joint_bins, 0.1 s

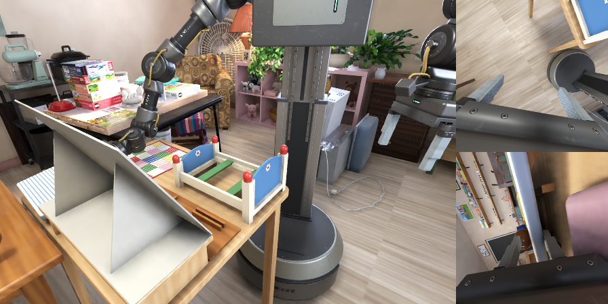R joints 27 48 -99 43 52 -24 14, 535 -647 61, 90 -37 -23, -21 9 -97, 46. L joints 95 41 -118 115 -56 -7 97, 473 244 231, 8 -15 -99, -89 -45 0, 110. Torso joints 829. Base. Camera 1055 44 491, -84 -29 -46, -31 95 -3

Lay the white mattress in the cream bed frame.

128 128 128 128 128 128 128 106 128 128 128 128 128 128 128 255 128 128 128 128
